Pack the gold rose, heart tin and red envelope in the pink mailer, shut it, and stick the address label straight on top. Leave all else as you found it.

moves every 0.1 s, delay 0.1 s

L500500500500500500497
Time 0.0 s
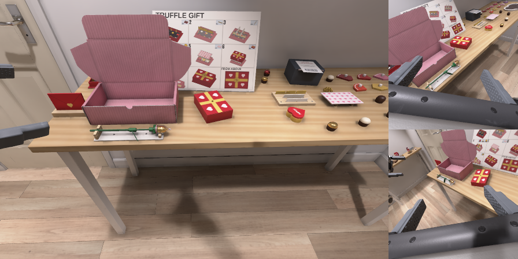C542 R563522305424535554561511579110e611571252 L436534306557535574564538433110e390580236 E489542

R493495500501497502500 L501501500499501501500
R481488500502492506500 L503504500498501503491
R469480501501486511500 L505508500496502505500
R462472500500482515496 L508512499495504507489
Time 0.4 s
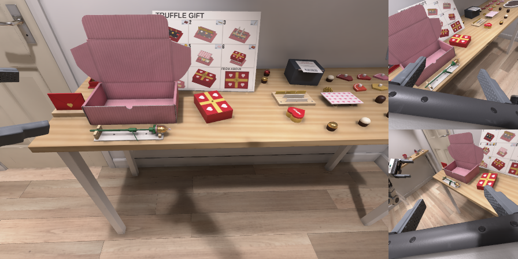C542 R555518305415527546550514585110e612570255 L438536306557539572561539431098e388578236 E489542

R461465501499482518500 L512515500493505509500
R463462501496483520500 L514518500491506511488
R468461504492485521500 L514519499490507513500
R473460508489487521497 L514520498490507513488
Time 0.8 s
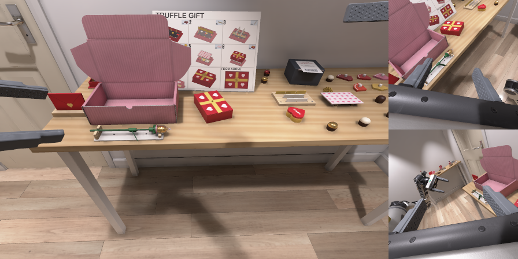C542 R539502306402503521521530593106e614562263 L443544305555557561548538421075e385572241 E489542

R476461513486490520500 L514520498490507513500
R479463517484491518500 L513520499490507513488
R481467519483493515500 L513519499491507513500
R481472519484495511496 L513518498491507513492e502483521
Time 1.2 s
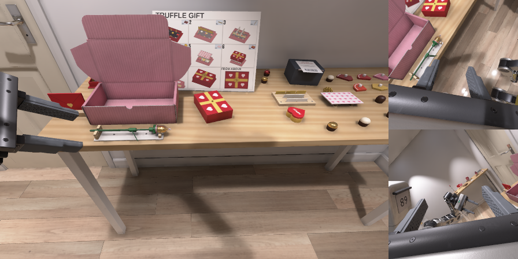C542 R530487312402482510498553585103e616550271 L449552305548575546533534412051e385566250 E489542

R478476519485496508500 L512517498491506511500e500480518
R474478520485497506500 L510515499492505510497e498481515
R470481526483499504500 L507512499494504508500e499485512
R468483533479502502497 L505507499496503505500e500489508
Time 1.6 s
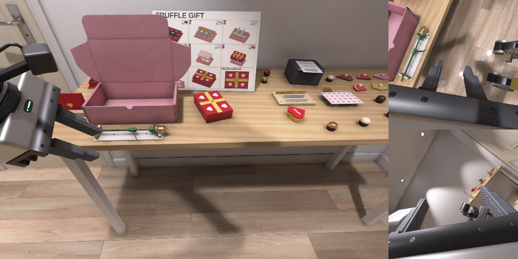C542 R519477322404475510489571570099e611541282 L453559304538586534521527406040e385558257 E489542

R466493538479506497500 L503504500498502502500e500493504
R466506538481509491500 L502501500499501501500
R470523533486511485500
R477537527491512480496
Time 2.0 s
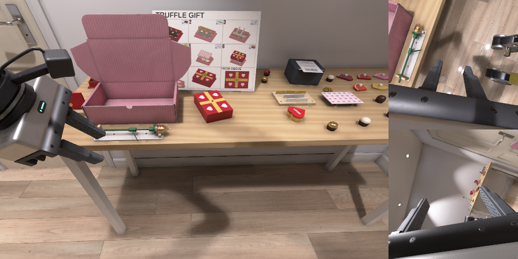C542 R505479337404491526505587549096e605529291 L454559304537588531518526405040e385556259 E489542

R487547521495512476500
R497552516498511475500
R505555512499510475500
R510556509500509474497
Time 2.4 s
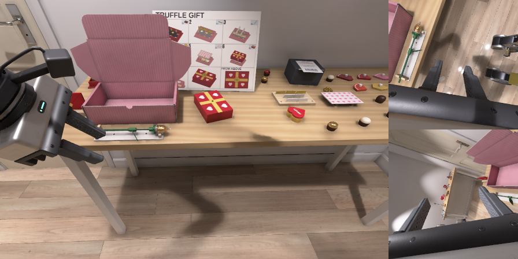C542 R502501345412526541543581541092e605523291 L454559304537588531518526405040e385556259 E489542

R515555505501507474500
R520555502501506474500
R524554500501505474500
R527552497500505474497
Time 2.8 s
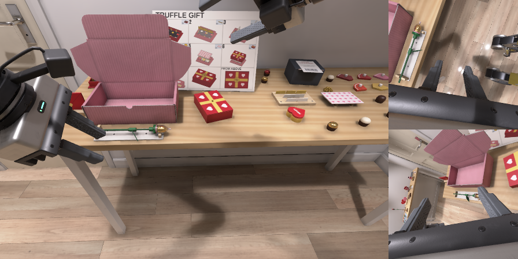C542 R511525346433555549573557537089e607523289 L454559304537588531518526405040e385556259 E489542

R529550494500504474500e506498493
R532548491500502475500
R534546489500501475500
R535545487499501475497
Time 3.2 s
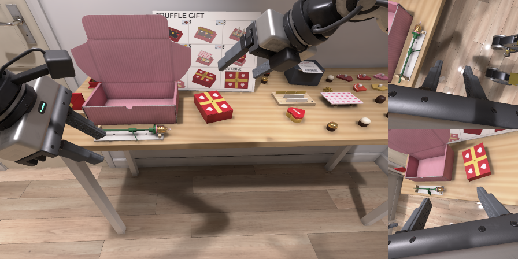C542 R524546342460575552591525533086e610524286 L454560304537588531519526405040e385556259 E489542

R531538488499501478500
R526531490499500482500
R517520493499500488500
hold
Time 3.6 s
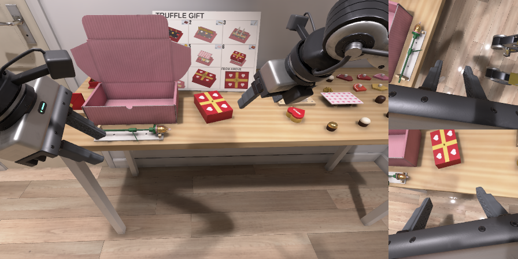C542 R535559338481584552594501533083e611526283 L454560304537588531519526405040e385556259 E489542

R501501500
hold
hold
B502500504
B508500514
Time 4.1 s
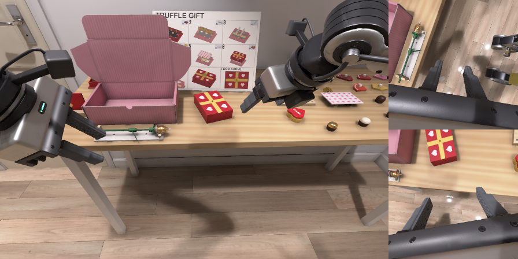C542 R536560338482584551595500533083e611526284 L454560304537588531519526405040e385556258 E489542

B516500527
L499501501 B524501541
R499501501 L498501500 B530502553
R498500500 B535502562
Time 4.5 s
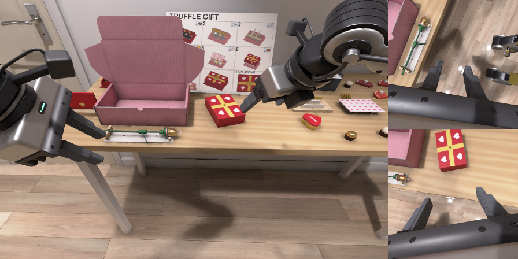C542 R535560338482584551594500533083e609526288 L454560304537588531519526405040e383556257 E489542

B539502569
B542503573
R499500501 B543503575
B542503574
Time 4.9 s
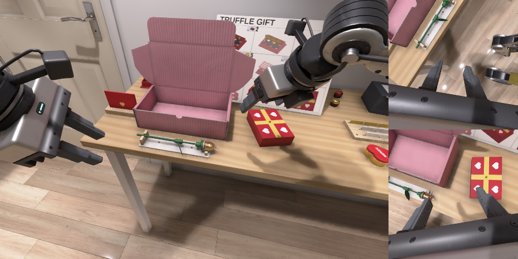C542 R535560338482584551595500533083e609526289 L454560304537588531519526405040e383556257 E489542

B539503571
B536502564
R500500499 B531502555
R501500499 B525501544
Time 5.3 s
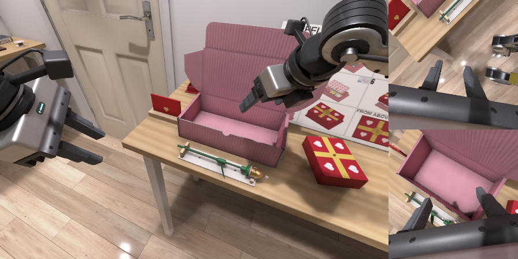C542 R535560338482584551595500533083e610526288 L454560304537588531519526405040e384556257 E489542

B518501532
R501499499 B510500519
L501500500 B504500505
R502499499 L502499500 B500500492
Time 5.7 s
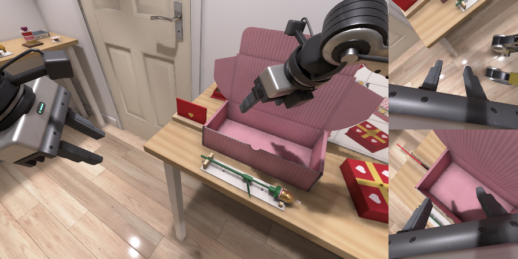C542 R535560338482584551595500533083e611526283 L454560304537588531519526405040e385556258 E489542

B500500479
L500500500 B502500468
B503500457
R501501500 L501501501 B504500447
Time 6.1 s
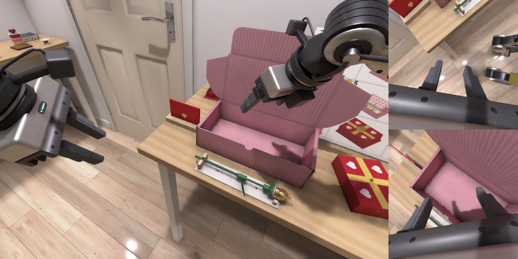C542 R536559338482584551595500533083e613526282 L454560304537588531518526405040e386556261 E489542

L501500500 B504499439
B504499432
B504500427
L501500500 B504500423
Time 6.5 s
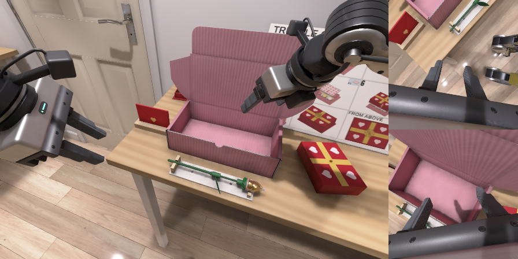C542 R536560338482584551595500533083e613526280 L454560304537588531518526405040e386556262 E489542

B505500421
R501500500 B505500422
B504500424
B504499428
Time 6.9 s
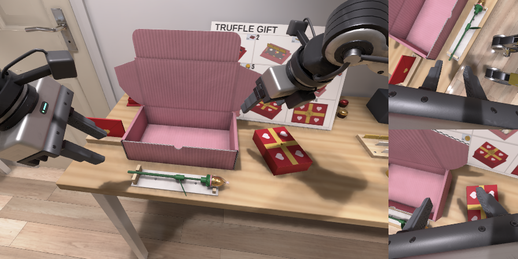C542 R536560338482584551595500533083e614526280 L455560304537588531518526405040e386556262 E489542

B504499434
B503500442
R499500500 B503500450
L499499499 B502500460
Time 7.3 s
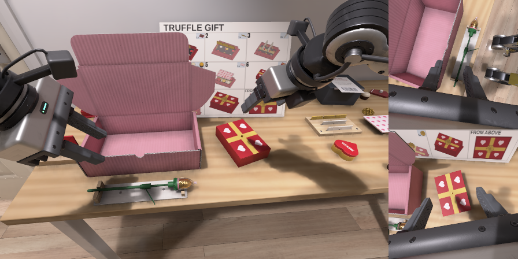C542 R536560338482584551594500533083e613526281 L455560304537588531518526405040e386556261 E489542

B502500471
R499500500 B501500483
R498500500 L498500499
hold
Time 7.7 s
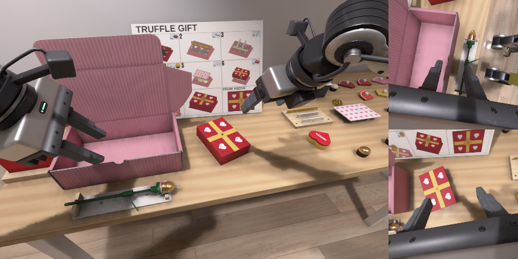C542 R536560338482584551594500533083e611526283 L454560304537588531518526405040e385556258 E489542

L500500500
hold
hold
hold
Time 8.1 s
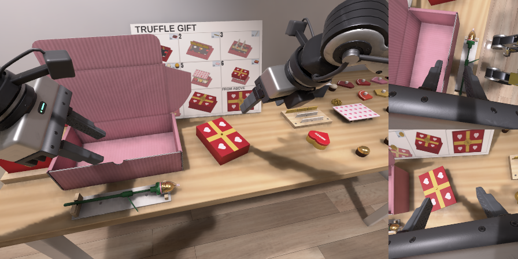C542 R535560338482584551595500533083e611526284 L454560304537588531518526405040e385556258 E489542

E504501
E523503
E550507
E572510
E575510
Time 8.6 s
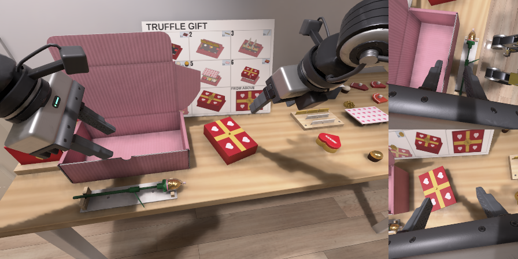C543 R548559333488584553598500521083e617526270 L464559309540588526507526404040e389555272 E496543

E555507
hold
hold
hold
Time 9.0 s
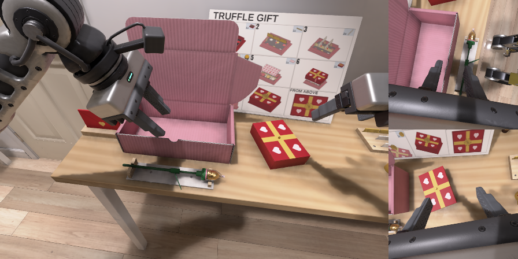C544 R571559319501584554600500499083e624525242 L483559315545588517485526405040e402555295 E509545

hold
hold
hold
R505501496500502500500 L497507498
R511502491500505500500 L494515496500500500496
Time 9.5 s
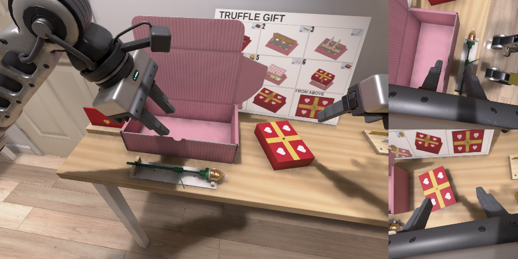C544 R572559318502584554600500497083e624525240 L483560315545588516484526405040e402555295 E509545

R520504484500508500500 L490526493
R527505479499511500497 L486535491500500500493
R534507473499514500500 L485539490
R539508470499516500500 L485537490
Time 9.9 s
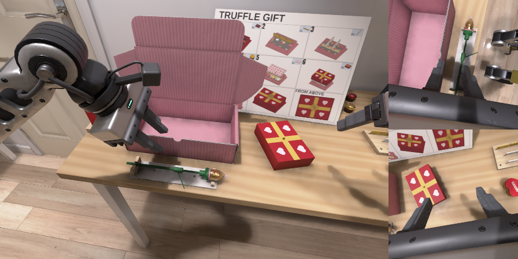C544 R584561309510584553598500481080e626526228 L478574311545588516484526405033e393560284 E509545

R541508468499518500500 L488529492
R541508467499518500500 L492519495
R542509468499517500500 L496510498
R543511471499517500496
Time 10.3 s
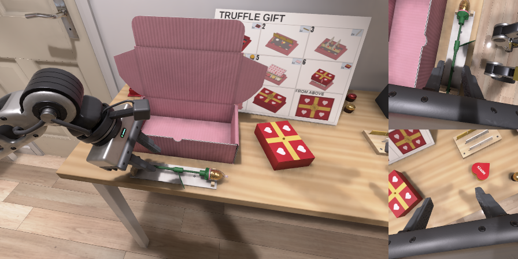C544 R602564295523585548590501456080e625527207 L474583309545588516484526405033e387561276 E509545

R543515478499518500500 L500500500
R541519489499517500500e497501485
R529523511499511500500e504502510
R517525530499505500500e508502531
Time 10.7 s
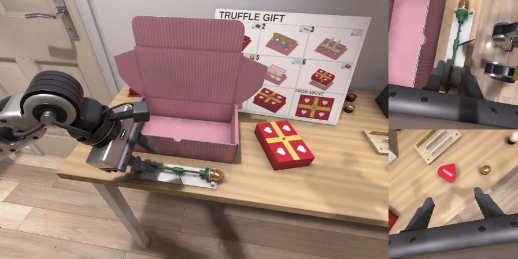C544 R618572291532585541578500437076e624528201 L474583309545588516484526405033e387561276 E509545

R509527533
R507526527
R506520518
R504514510
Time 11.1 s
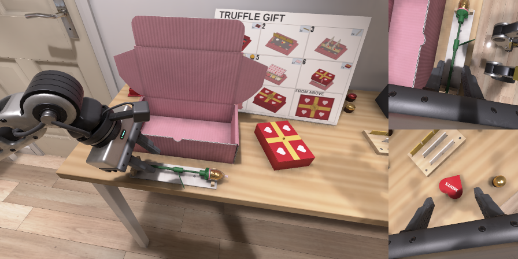C544 R622583303533586539577500436076e626529213 L474583309545588516484526405033e387561276 E509545

R502507504
hold
hold
hold
R501506503 L504505501
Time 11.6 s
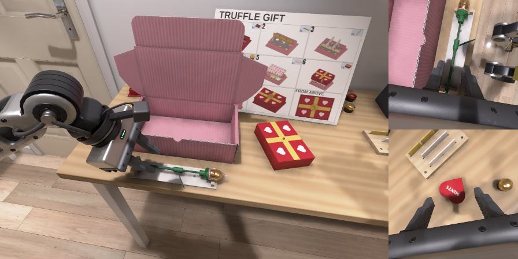C544 R622585304533586540577500436076e626529214 L474583309545588516484526405033e387561276 E509545

R503512507 L508512502500499500497
R505517509 L512518503
R507519509501499500500 L513521503
R506517508 L511519503
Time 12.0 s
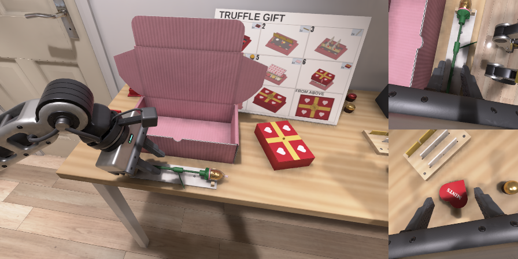C544 R624590307533586540577500436076e627530217 L478588310545588516485526404030e390566277 E509545

R505514506500500500500 L507514503
R503507503 L504507502
R501502501
R500500500
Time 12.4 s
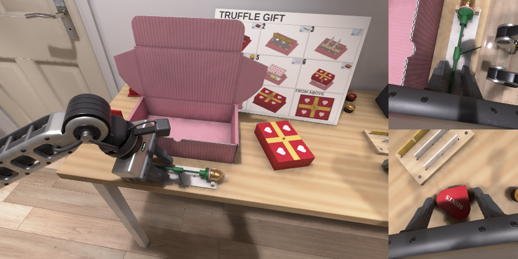C544 R626595309533586540577500437076e627531219 L481593311545588517485526404030e392568277 E509545

R500500500500500500460 L500500500500500500476
R500500500500500500460
R500500500500500500460
R500500500500500500490
